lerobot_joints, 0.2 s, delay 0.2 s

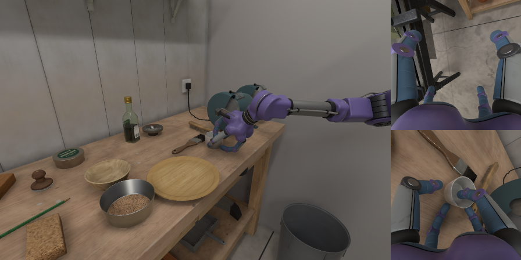R joints -6 55 108 41 -78 166, 596 -598 43, 58 -41 -71, -55 -84 3, 85, tips 0 -55 179, 17 0 179, 0 50 179, -37 0 179. L joints 16 109 134 -115 92 -66, 467 413 332, 41 15 -90, 15 -98 -9, 195, tips 0 110 179, 110 0 179, 0 -110 179, -110 0 179. Camera 565 177 402, 16 -91 -38, -98 -18 1
{"right_j1.pos": -6.0, "right_j2.pos": 55.1, "right_j3.pos": 107.9, "right_j4.pos": 41.1, "right_j5.pos": -78.5, "right_j6.pos": 165.7, "right_grip.pos": 44, "right_thumb_x.pos": 0.0, "right_thumb_y.pos": -54.9, "right_thumb_z.pos": 178.6, "right_index_x.pos": 17.3, "right_index_y.pos": 0.1, "right_index_z.pos": 178.8, "right_middle_x.pos": -0.3, "right_middle_y.pos": 49.7, "right_middle_z.pos": 179.0, "right_ring_x.pos": -37.0, "right_ring_y.pos": 0.0, "right_ring_z.pos": 178.7, "left_j1.pos": 16.5, "left_j2.pos": 109.1, "left_j3.pos": 133.6, "left_j4.pos": -115.2, "left_j5.pos": 92.1, "left_j6.pos": -66.5, "left_grip.pos": 100, "left_thumb_x.pos": 0.0, "left_thumb_y.pos": 109.8, "left_thumb_z.pos": 178.8, "left_index_x.pos": 109.9, "left_index_y.pos": 0.0, "left_index_z.pos": 178.8, "left_middle_x.pos": 0.0, "left_middle_y.pos": -109.9, "left_middle_z.pos": 178.8, "left_ring_x.pos": -109.9, "left_ring_y.pos": 0.0, "left_ring_z.pos": 178.8}

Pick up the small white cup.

{"right_j1.pos": -6.0, "right_j2.pos": 55.3, "right_j3.pos": 107.9, "right_j4.pos": 41.1, "right_j5.pos": -78.3, "right_j6.pos": 165.7, "right_grip.pos": 31, "right_thumb_x.pos": 0.0, "right_thumb_y.pos": -39.9, "right_thumb_z.pos": 178.6, "right_index_x.pos": 0.7, "right_index_y.pos": 0.1, "right_index_z.pos": 169.6, "right_middle_x.pos": -0.3, "right_middle_y.pos": 38.9, "right_middle_z.pos": 179.1, "right_ring_x.pos": -37.5, "right_ring_y.pos": 0.0, "right_ring_z.pos": 179.1, "left_j1.pos": 16.5, "left_j2.pos": 109.1, "left_j3.pos": 133.6, "left_j4.pos": -115.2, "left_j5.pos": 92.1, "left_j6.pos": -66.4, "left_grip.pos": 100, "left_thumb_x.pos": 0.0, "left_thumb_y.pos": 109.8, "left_thumb_z.pos": 178.8, "left_index_x.pos": 109.9, "left_index_y.pos": 0.0, "left_index_z.pos": 178.8, "left_middle_x.pos": 0.0, "left_middle_y.pos": -109.9, "left_middle_z.pos": 178.8, "left_ring_x.pos": -109.9, "left_ring_y.pos": 0.0, "left_ring_z.pos": 178.8}
